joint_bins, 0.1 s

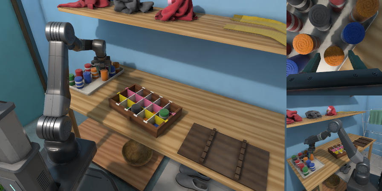R joints -7 42 69 4 54 -15, 685 29 80, 24 9 -97, 34 -94 0, 74. Torso joints 322. Base. Camera -441 -540 768, 78 19 -60, 24 -97 1

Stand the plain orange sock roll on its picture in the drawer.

128 128 128 128 128 128 83 128 128 128 128
